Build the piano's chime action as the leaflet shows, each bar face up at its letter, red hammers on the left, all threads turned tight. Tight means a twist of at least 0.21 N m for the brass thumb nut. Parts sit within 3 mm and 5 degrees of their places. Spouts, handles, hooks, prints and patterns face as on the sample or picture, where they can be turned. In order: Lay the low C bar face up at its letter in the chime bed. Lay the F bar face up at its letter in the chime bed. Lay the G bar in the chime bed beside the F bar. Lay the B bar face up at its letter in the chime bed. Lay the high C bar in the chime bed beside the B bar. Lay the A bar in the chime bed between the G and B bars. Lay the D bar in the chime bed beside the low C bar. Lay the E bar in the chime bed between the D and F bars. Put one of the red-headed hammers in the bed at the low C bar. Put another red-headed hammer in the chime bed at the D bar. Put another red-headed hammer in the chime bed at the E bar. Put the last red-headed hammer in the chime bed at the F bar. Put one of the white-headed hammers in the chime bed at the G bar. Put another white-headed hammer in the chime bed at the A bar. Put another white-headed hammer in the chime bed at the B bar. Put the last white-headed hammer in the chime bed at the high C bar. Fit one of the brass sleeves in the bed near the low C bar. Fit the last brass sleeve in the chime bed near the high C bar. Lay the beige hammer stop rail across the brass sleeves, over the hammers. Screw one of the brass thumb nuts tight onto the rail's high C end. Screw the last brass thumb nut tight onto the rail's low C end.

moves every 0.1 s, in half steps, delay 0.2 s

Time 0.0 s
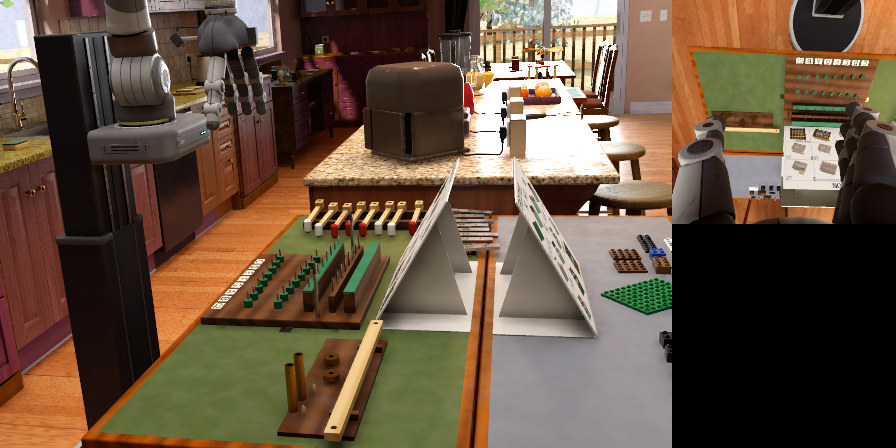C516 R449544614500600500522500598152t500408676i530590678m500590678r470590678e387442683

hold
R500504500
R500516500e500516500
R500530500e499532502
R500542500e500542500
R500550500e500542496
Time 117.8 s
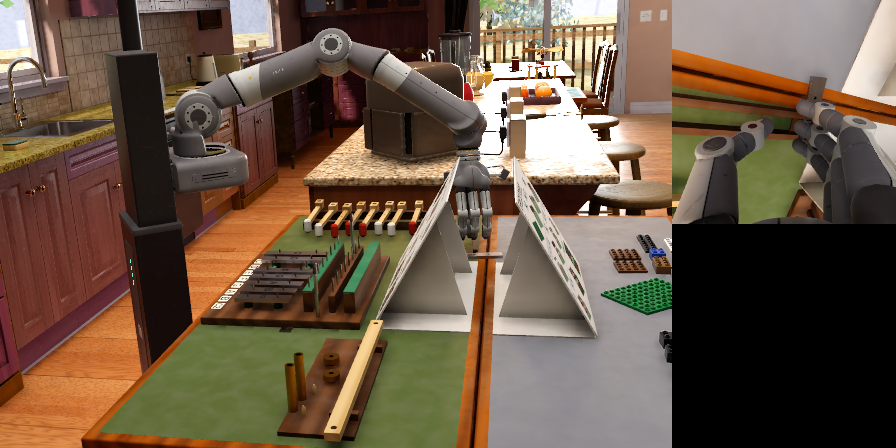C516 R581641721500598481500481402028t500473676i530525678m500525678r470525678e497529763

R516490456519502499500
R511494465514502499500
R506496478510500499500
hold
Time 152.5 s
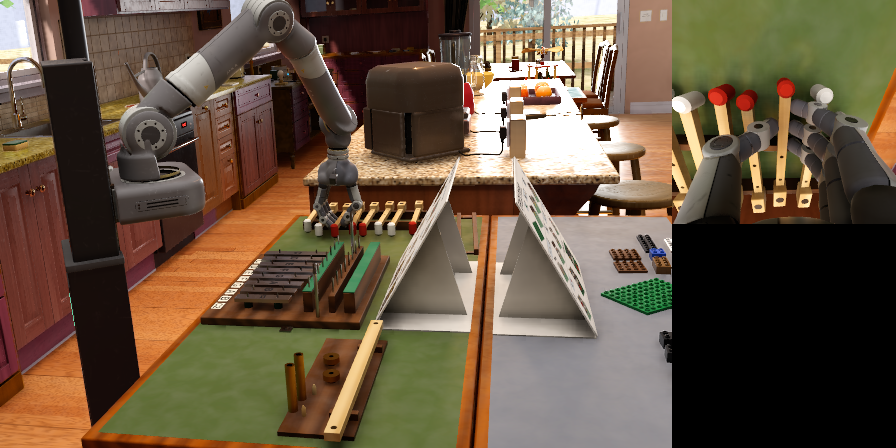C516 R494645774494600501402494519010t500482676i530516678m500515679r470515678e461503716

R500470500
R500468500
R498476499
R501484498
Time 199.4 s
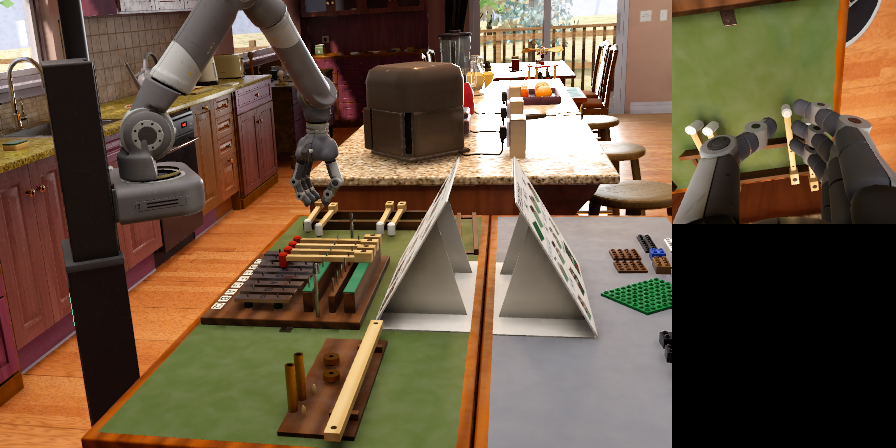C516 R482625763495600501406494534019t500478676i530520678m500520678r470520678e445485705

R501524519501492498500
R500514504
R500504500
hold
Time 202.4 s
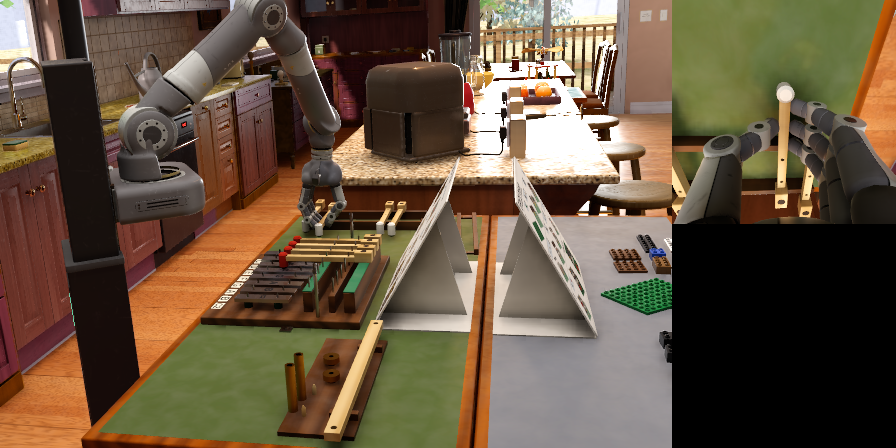C516 R483644776494600501402494521010t500482676i530515678m500516678r470516678e456500719

R501470498
R501480498
R500492500
hold
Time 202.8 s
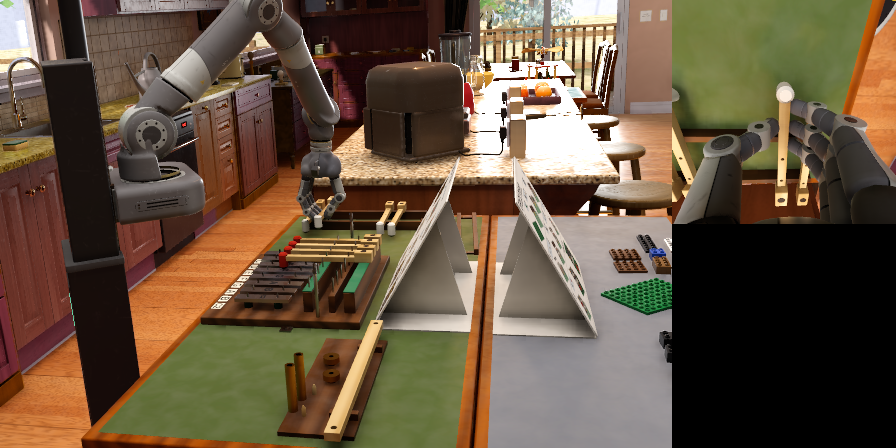C516 R483638776495600501402494521010t500482676i530515678m500516678r470516678e454496716

hold
R499488497
R500474491500504500500
R501458470500512500500
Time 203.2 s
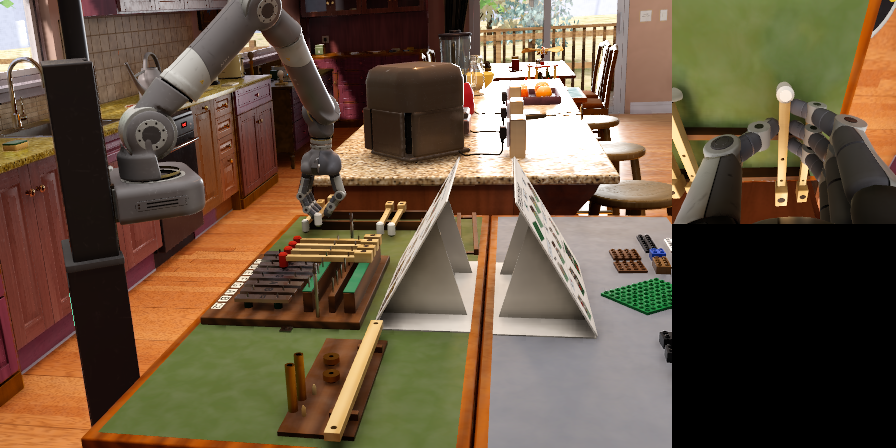C516 R483637776494600501402494521010t500482676i530515678m500516678r470516678e454496716

R499450449500522500500
R497448427500528500500
R497454416500534500500
R499462412498536499500
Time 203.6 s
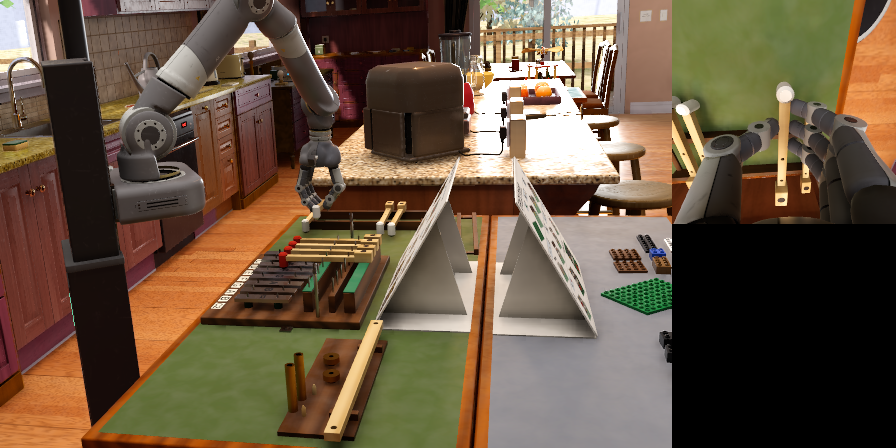C516 R482628768495600502406495533010t500482676i530515678m500516678r470516678e446486708

R499468412498536499500
R497474411498534499500
R497476408500534500500
R497478407500536500500
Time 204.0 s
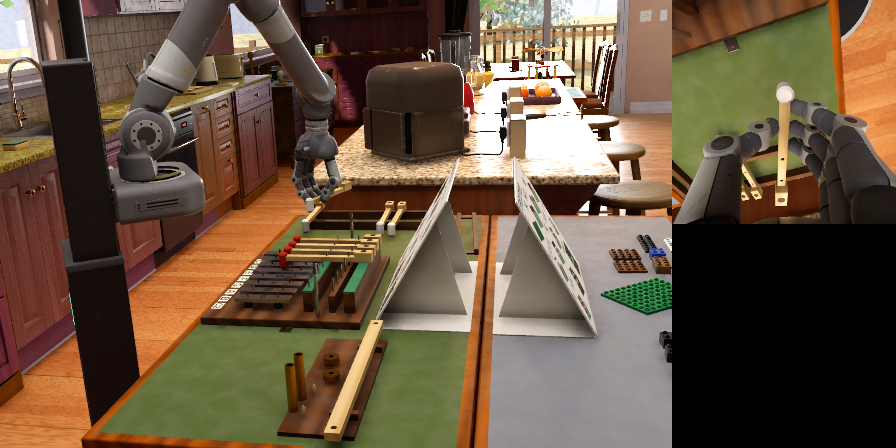C516 R482620751496600503416496554010t500482676i530515678m500516678r470516678e438479700

R497482407498536499500
R497484408498536499500
R497486408500536500500
R496488406500534500500
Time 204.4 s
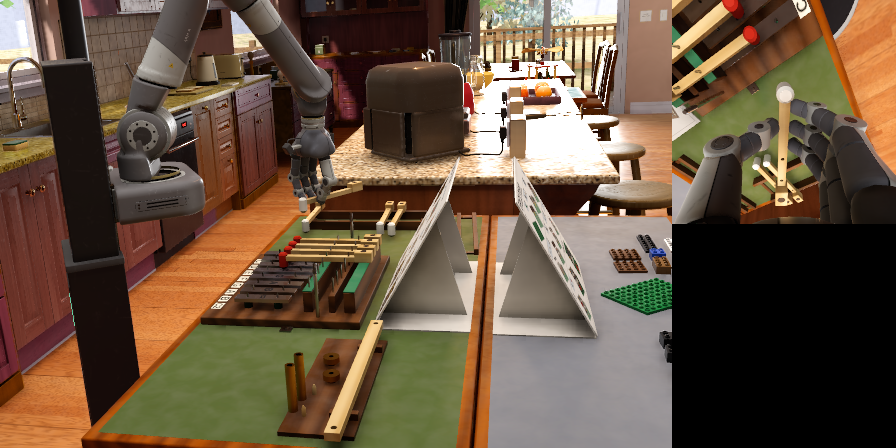C516 R481616731498600503433496575010t500482676i530515678m500516678r470516678e428473692

R494490405500534500500
R491492406500536500500
R490494405500536500500
R491498403500534500500
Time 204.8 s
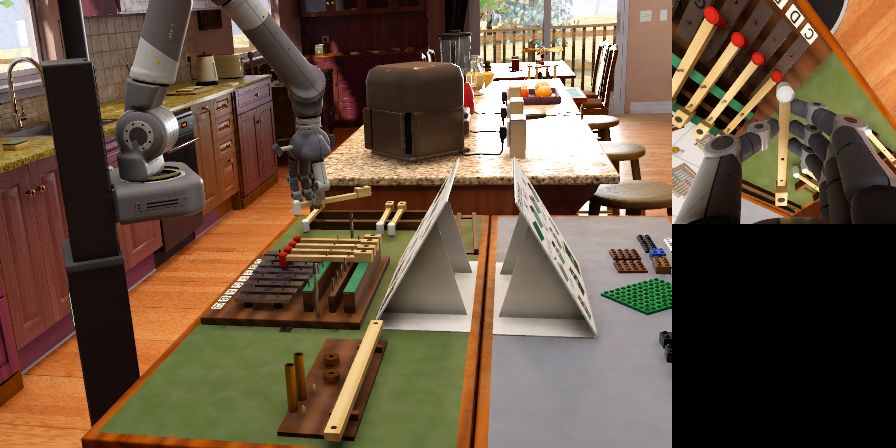C516 R480613710499600504456496590010t500482676i530515678m500516678r470516678e419470686

R488500404500534500500t500507497i500497500
R487504405498536499500
R484508406500536500500
R483516408500534500500
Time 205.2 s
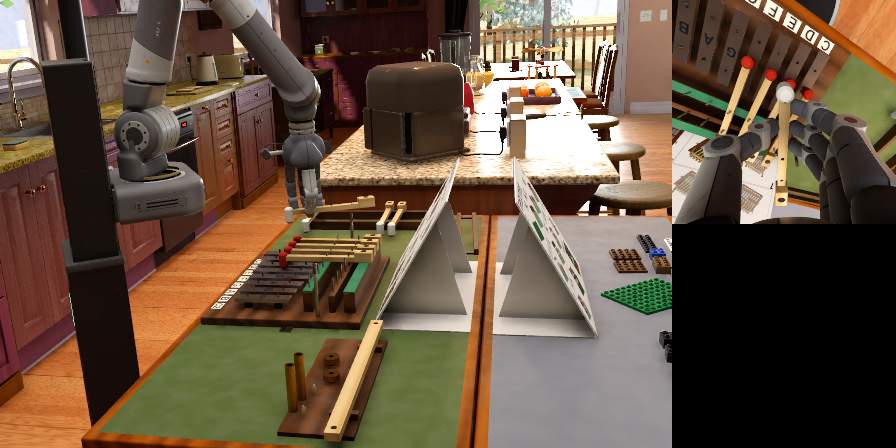C516 R478612686501600505485495599010t500482676i530515678m500516678r470516678e413468682

R485522413500534500500
R484530427500528500500
R487536442500522500500
R490538460500516500500
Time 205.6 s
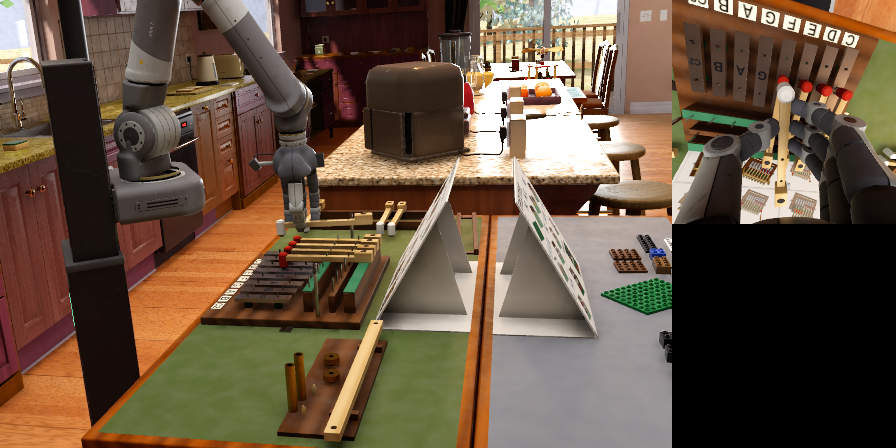C516 R474616669502600506508494599010t500483676i530516679m500516678r470516678e414468678

R494536478498510499500
R496526491
R499514497
R501506498
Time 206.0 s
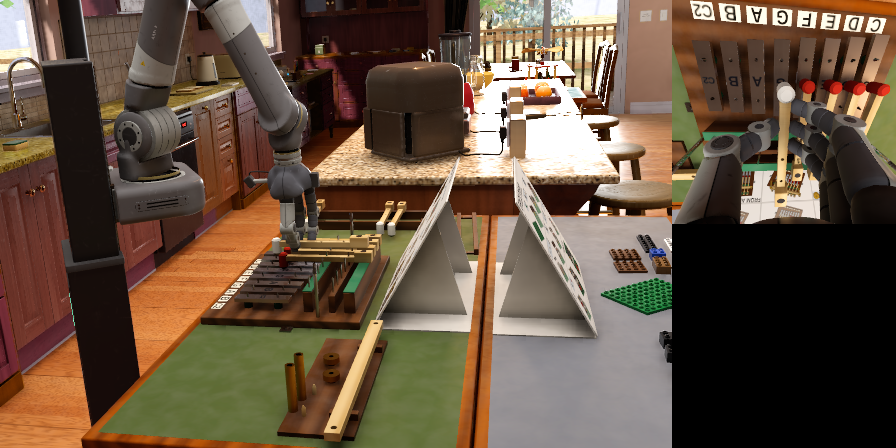C516 R472624659503600506521493598010t500483676i530516679m500516678r470516678e420471672

hold
hold
hold
hold
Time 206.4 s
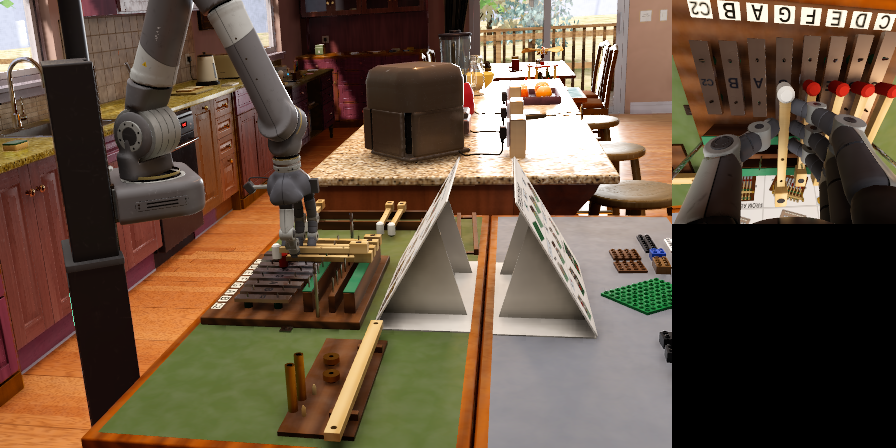C516 R472626659503600505521494598010t500483676i530516679m500516678r470516678e422472671

R501508503501500498500i500495498r500496499
R501516503503498499500
R500522500503498499500
R501522498
R500522500
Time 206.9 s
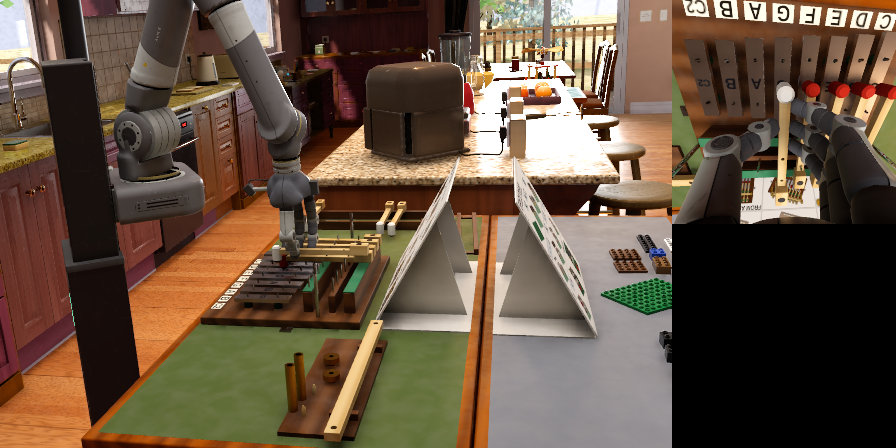C516 R472628659503600506521493598010t500483676i530515678m500516678r470516678e424473670

R500522500
R500520500
R500514500
hold
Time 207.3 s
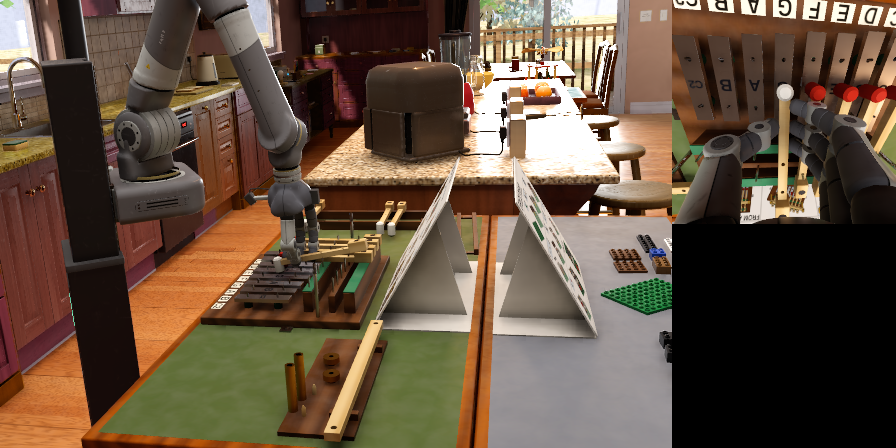C516 R472633659504600507520492598010t500483676i530515679m500516678r470516678e428475667

R499502502
hold
hold
hold
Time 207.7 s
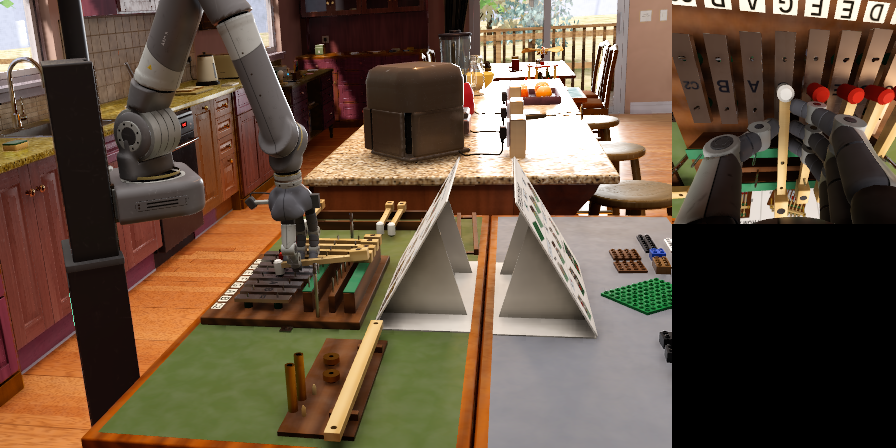C516 R472634659504600507521492598010t500483676i530515678m500516678r470516678e430476667

R499500502501500503500
R499500502501500507500
R500500500501498510500
R500500500501498510500
R500500500502500508500
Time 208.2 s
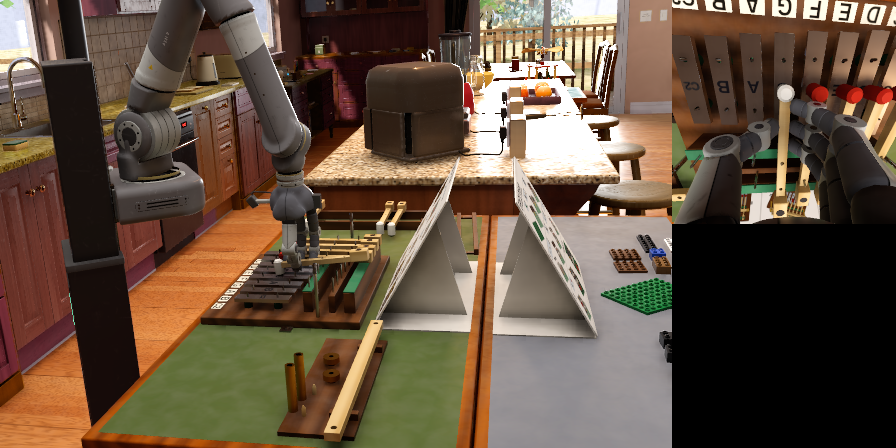C516 R472634659500600507521493598010t500483676i530515679m500516678r470516678e431476667

R500500500502500505500
hold
hold
Rt500505498i500496498r500498499
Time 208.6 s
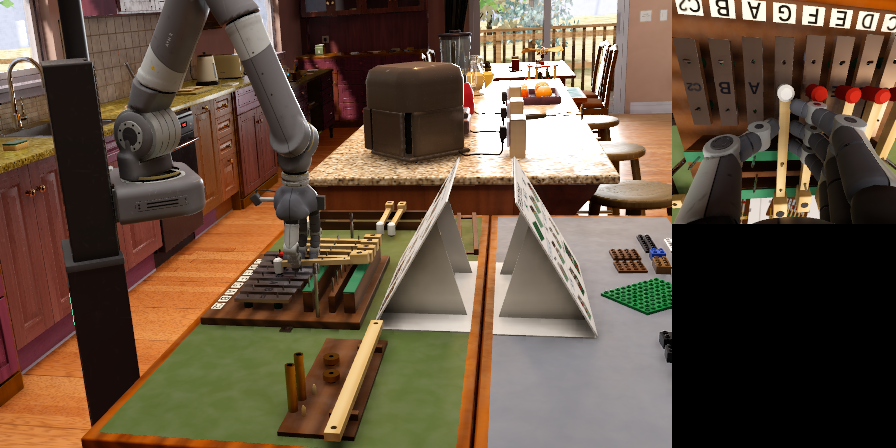C516 R472634659495600508521493598010t500483676i530516679m500516678r470515678e433477667

Rt500502500i500499500m500499500r500499500
Rt500499500i500501500m500501500r500501500
Rt500498500i500502500m500502500r500502500
Rt500497500i500503500m500504500r500504500
Rm500503500r500503500
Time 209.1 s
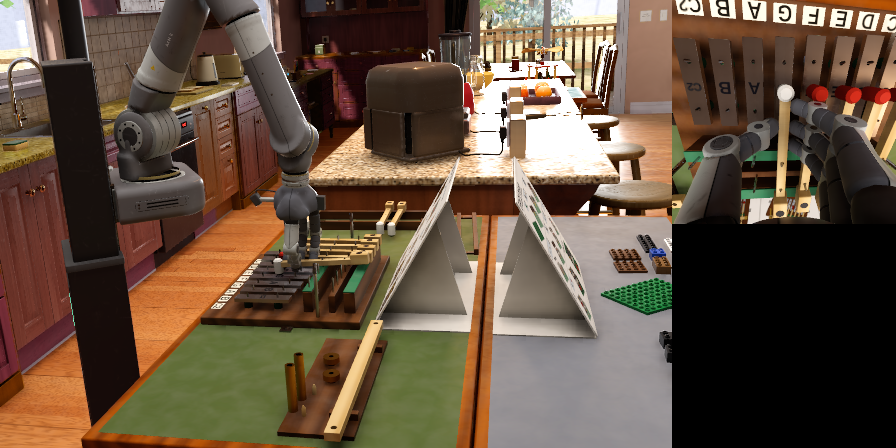C516 R472634659495600508521493598013t500481676i530517679m500517678r470517678e433477667

Ri500502500r500503500
hold
Rr500503501
R500498500
R500496500r500504501
R500488500
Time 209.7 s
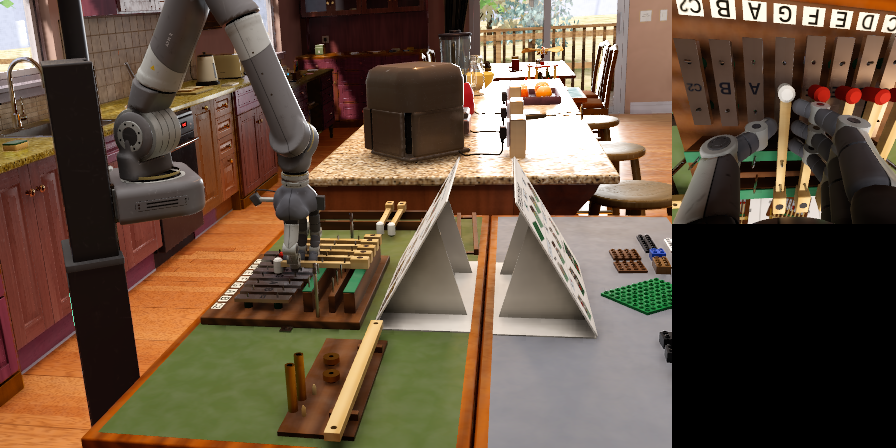C516 R472634659495600509521493598018t500479676i530520679m500520678r470519678e433477667

R501474503
R500450512500496500500i500501500r500500499
R501432526500492500500r500499500
R504436555500482500500i500500499
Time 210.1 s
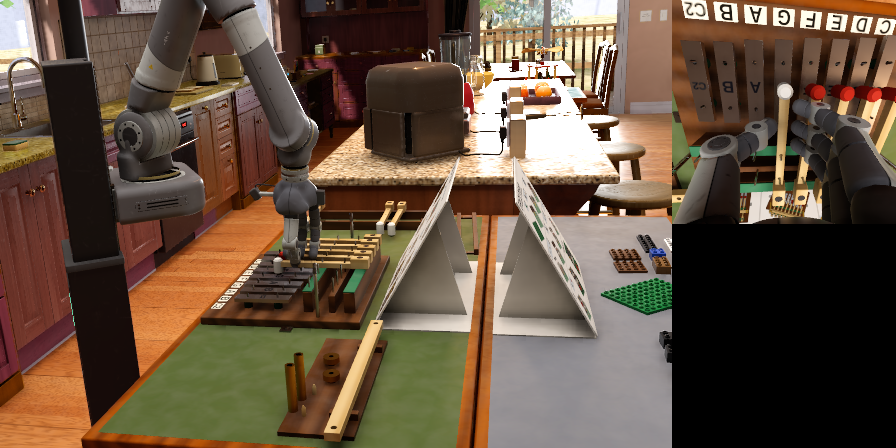C516 R473628660495600508519493598018t500479676i530520679m500520678r470521678e427474670

R508450583500474500500t500499500r500499500
R514468597501468498500
R516482601501466498500
R520490603501466498500
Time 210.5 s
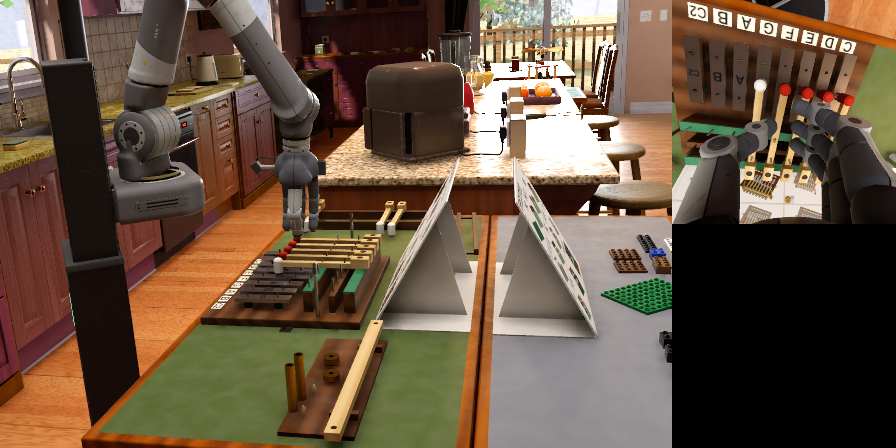C516 R474617673495600507505493600018t500478676i530520678m500520678r470520678e419470677

R524494603501464498500
R528498601501464498500
R532502598503464499500
R537504597504464497500
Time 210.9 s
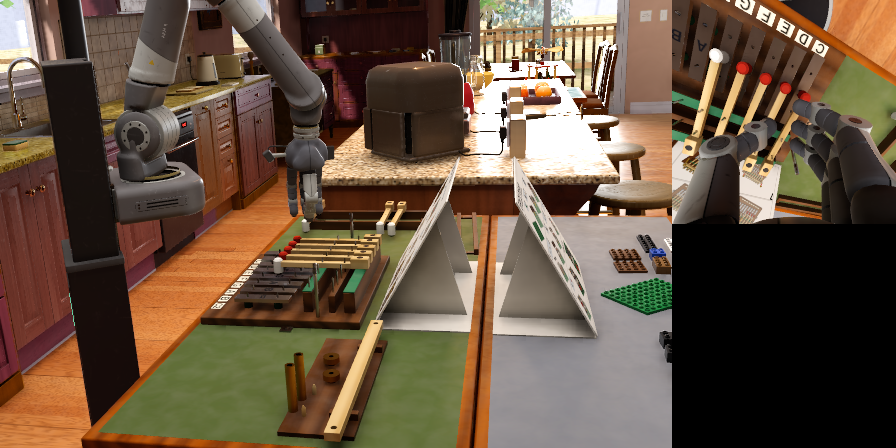C516 R478615696495600506478493597019t500478676i530520678m500520678r470520678e419470683

R541506594502464497500
R544506594501464498500
R547508591501464498500
R554510588502464497500
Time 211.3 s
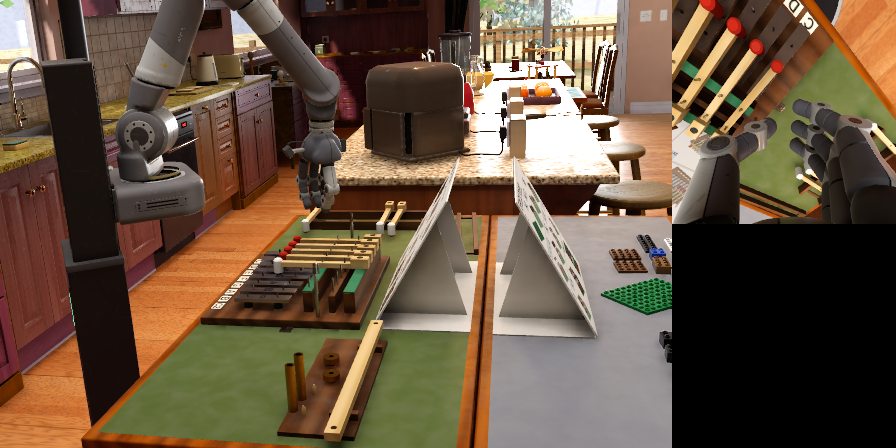C516 R487616717494600505452493587019t500478676i530520678m500520678r470520678e428473687

R556512584502466497500
R561512583501466498500
R565514580501464498500
R570516576503464499500
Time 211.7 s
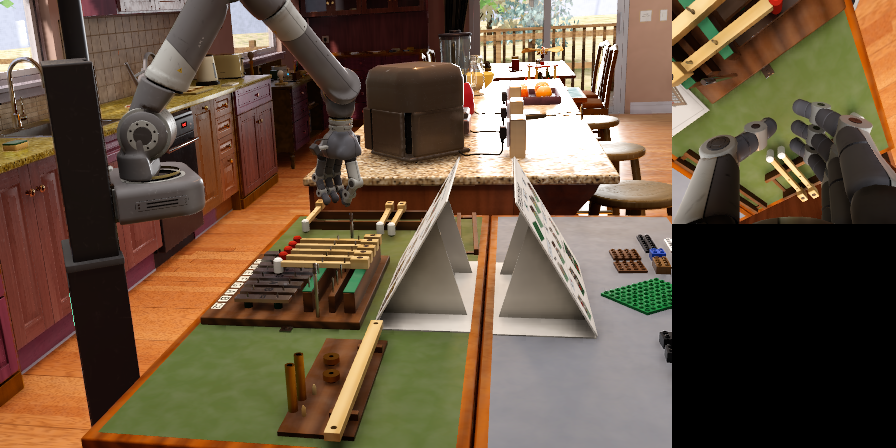C516 R499618736494600503430494571019t500478676i530520678m500520678r470520678e441480693

R571516574503464499500
R574520572502466497500e554560542
R575522567502466497500
R573524562501468498500
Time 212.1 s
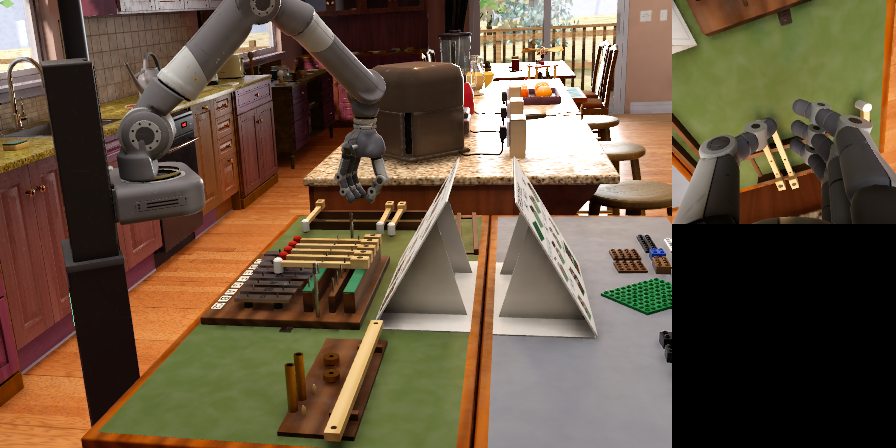C516 R516622755493600502412493547019t500478676i530520678m500520678r470520678e458496703

R569526553501472498500
R554530542502478497500
R539530529502486497500
R522524515501492498500
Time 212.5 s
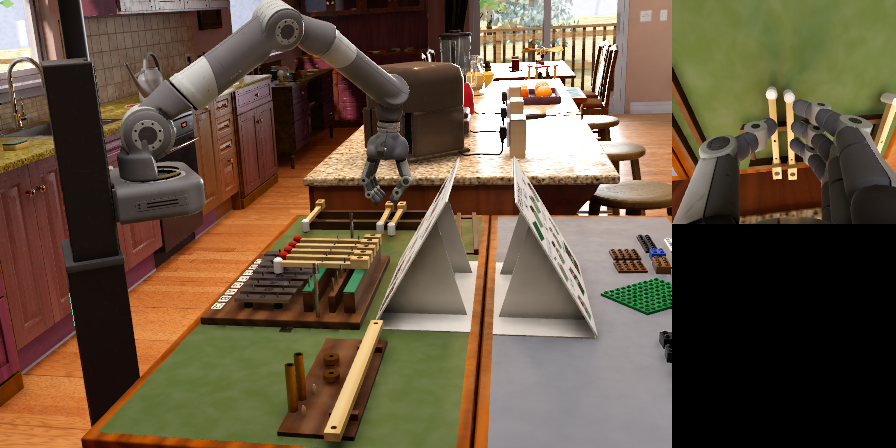C516 R530627766493600501404493528019t500478676i530520678m500520678r470520678e467508710

R511516504
R502508501
R500502500501500498500
hold
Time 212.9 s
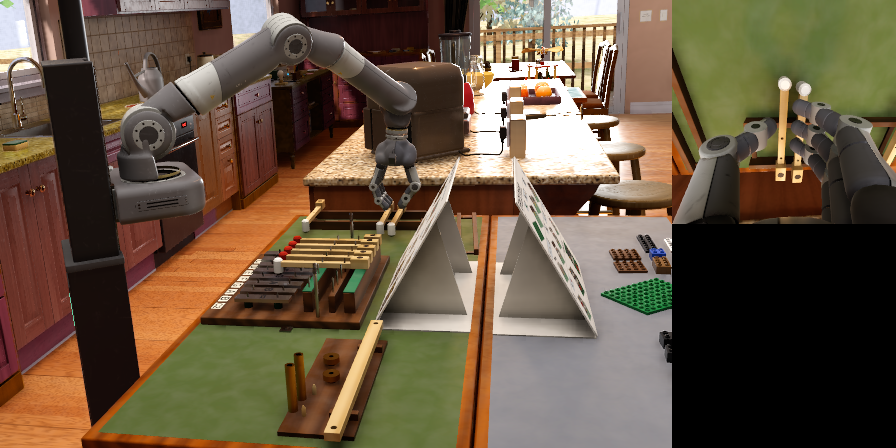C516 R534632769493600501403493523019t500478676i530520678m500520678r470520678e471516713

R500500500
hold
hold
R501510507
R501522514
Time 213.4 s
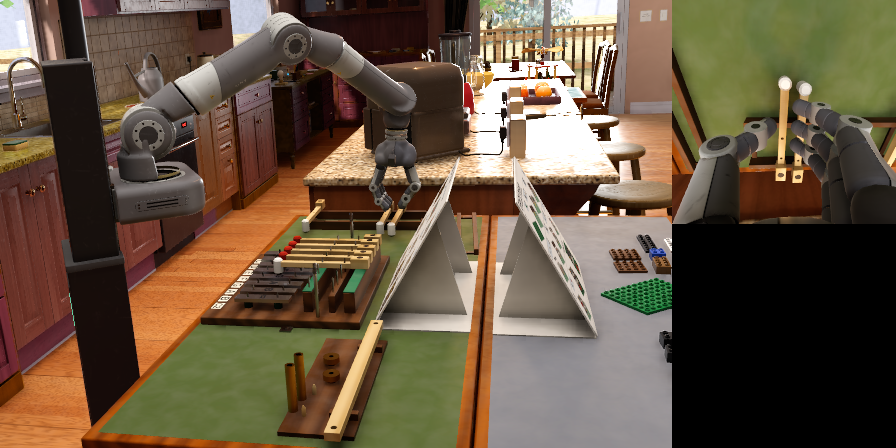C516 R534632769494600501403494523019t500478676i530520678m500520678r470520678e471516713

R499532518
R500538516
R500536509
R501532503
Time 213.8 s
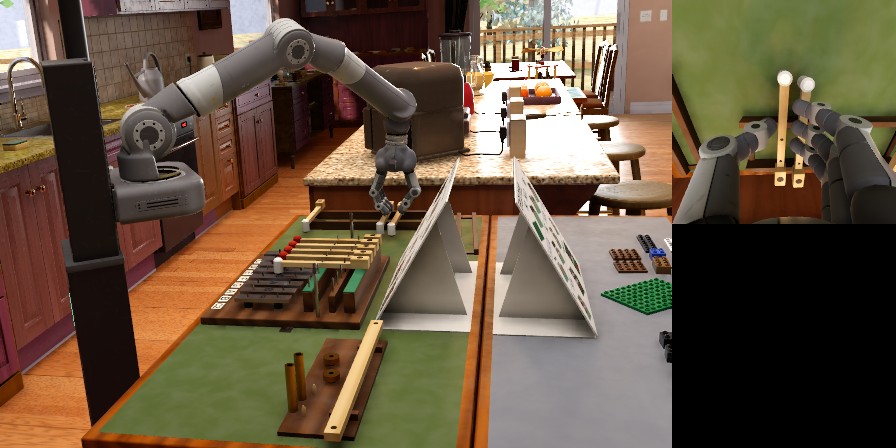C516 R534639772494600501403494523019t500478676i530520678m500520678r470520678e472521716

R500522500
R500514500
R500506500
hold
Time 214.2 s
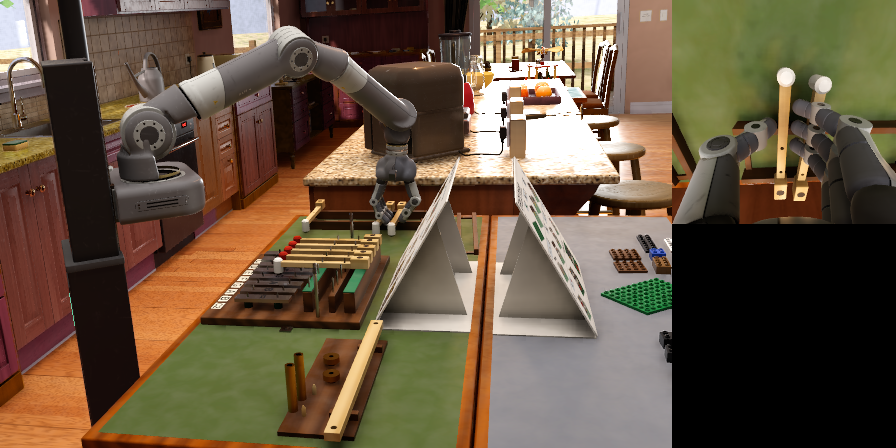C516 R534644773494600501403494523019t500478676i530520678m500520678r470520678e474524717

hold
R500500500
Rt500505500i500496500m500496500r500496500
Rt500506500m500495500
Ri500496500m500495500r500495500
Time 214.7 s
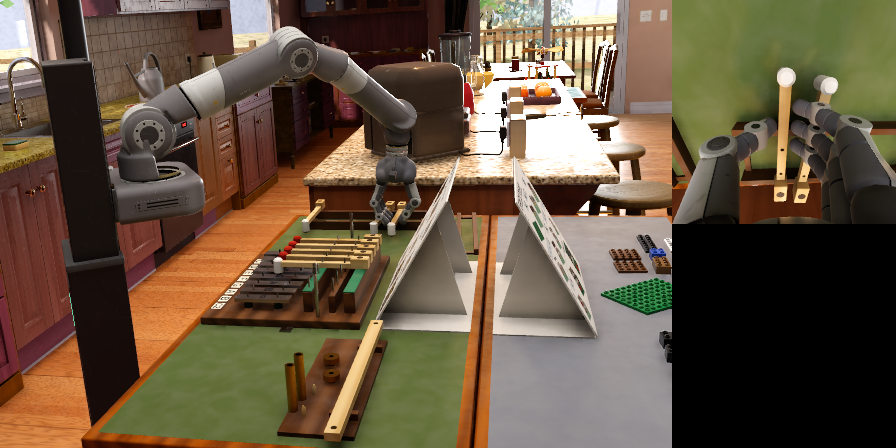C516 R534644773494600501403494523019t500478676i530520678m500520678r470520678e474525717

Ri500495500m500495500r500495500
Rt500502499i500499500m500499500r500499500
Rt500506498i500499499m500498499r500499499
hold
R500496500t500507498i500498499m500497499r500498499
R500486500i500497499
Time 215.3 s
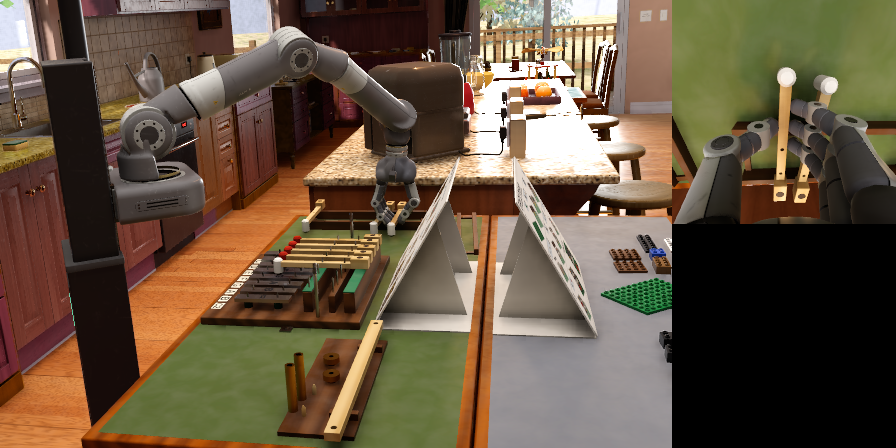C516 R534644773494600501403494523011t500482676i530516678m500516679r470516678e474525717

R500474500r500497499
R500466500
R500470500
R500480500
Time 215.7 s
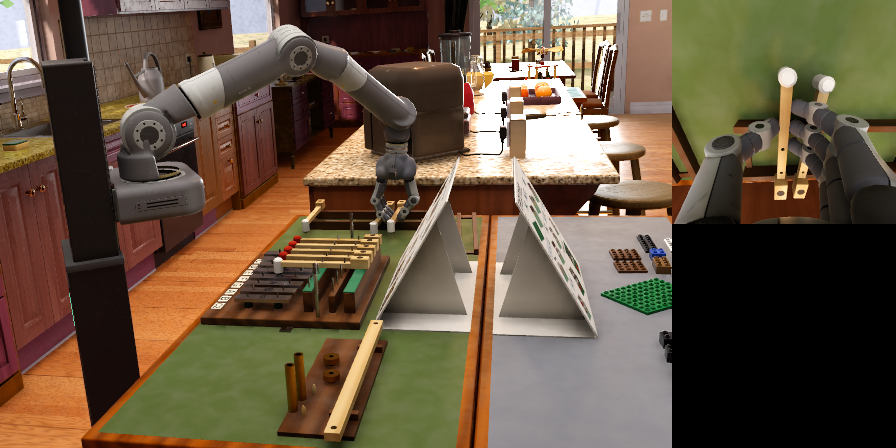C516 R534642773494600501403494523010t500483676i530516678m500516679r470516678e473523716

R500490500
hold
hold
hold
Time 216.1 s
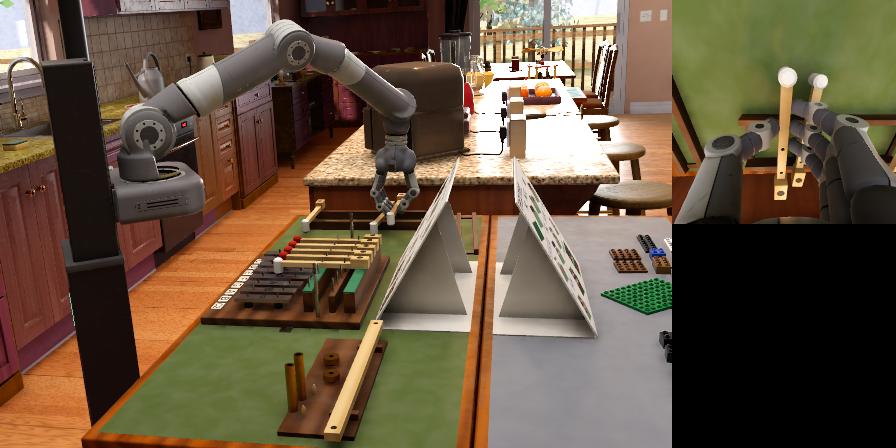C516 R534637773494600501403494523010t500483676i530516678m500516679r470516678e472520716

R499488497
R498470495500502500500
R491448483500506500500
R484432468500512500500
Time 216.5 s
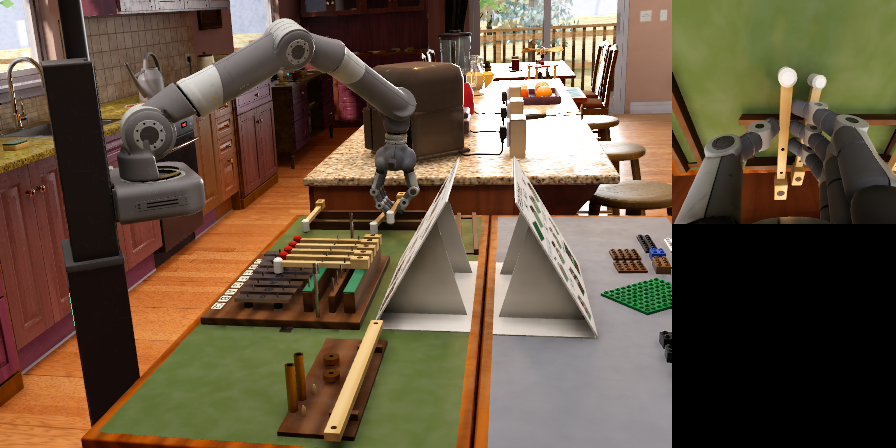C516 R534635772494600501403494523010t500483676i530516678m500516679r470516678e472520716

R475426447500518500500
R467432428500524500500
R460444416500530500500
R459454410498532499500
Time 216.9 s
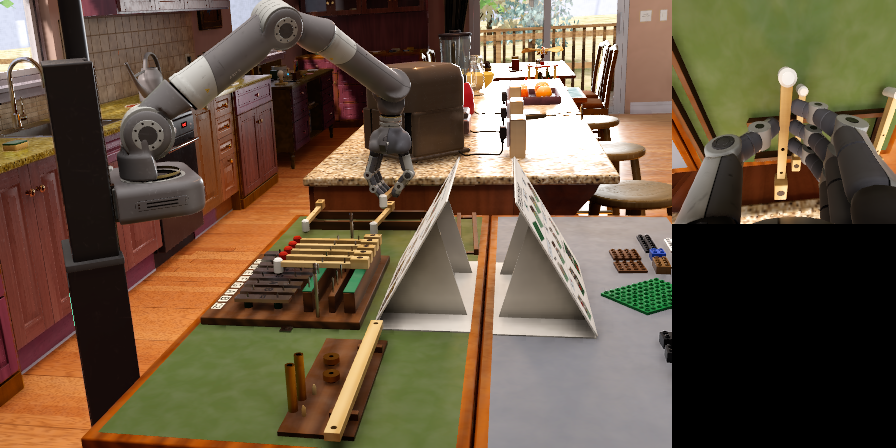C516 R530621764495600502406495533010t500483676i530516678m500516679r470516678e466507710

R457462409498532499500
R455468408500532500500
R453474405499534502500
R455480401499534502500
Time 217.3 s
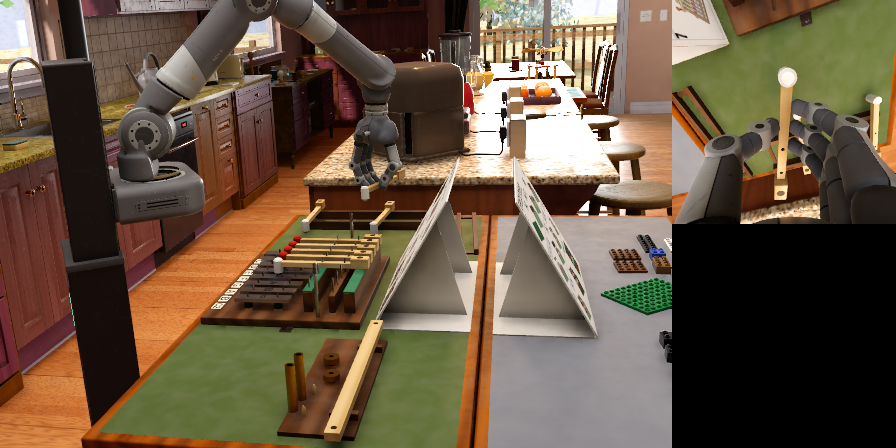C516 R521611744497600503417496555010t500483676i530516678m500516679r470516678e454491698

R457484402500534500500
R456488404500534500500
R454490403499534502500
R454494403499534502500
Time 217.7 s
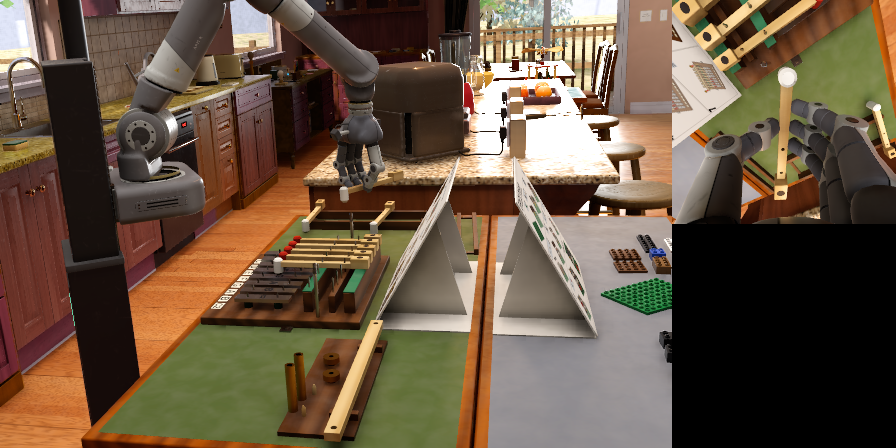C516 R509607720499600504436496577010t500483676i530516678m500516679r470516678e437478688

R454496403500534500500
R454500403500534500500
R454502403500534500500m500496498
R454506403500534500500
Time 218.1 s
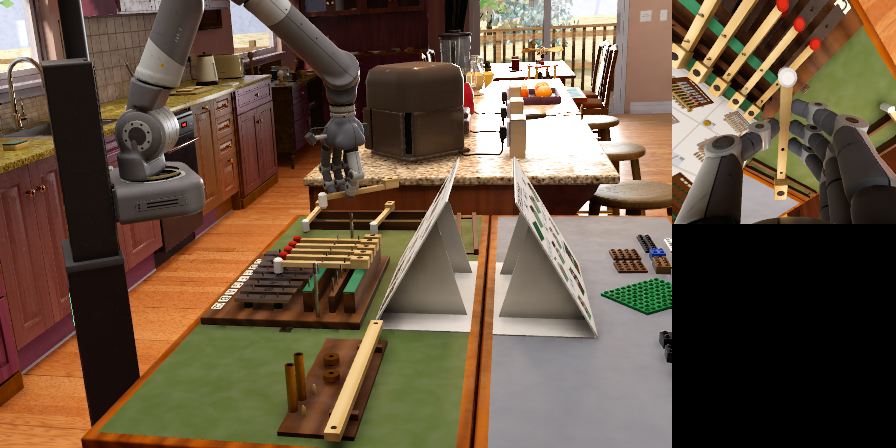C516 R499606699500600505458496591010t500483676i530516678m500516679r470516678e426472683

R454510403502534501500
R454512403502534501500
R456516404500534500500
R456522406500532500500
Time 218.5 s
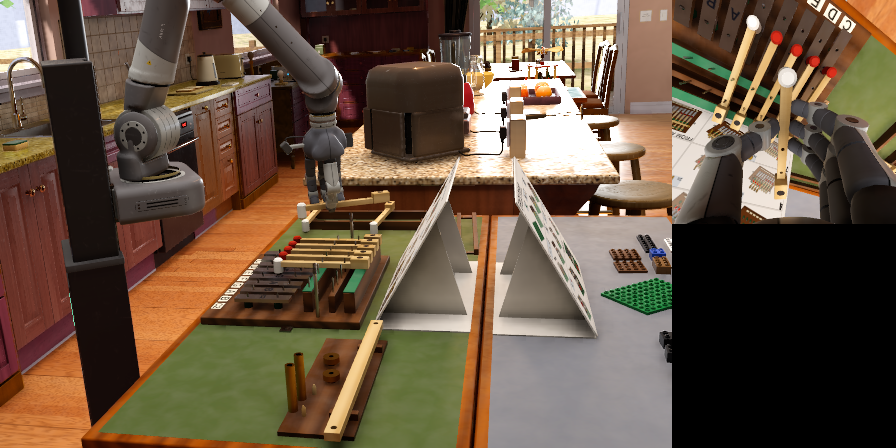C516 R490608680501600506480495598010t500483676i530516678m500516678r470516678e419470680

R456530411502532501500
R459536415502530501500
R468540427500526500500
R472542443499520502500
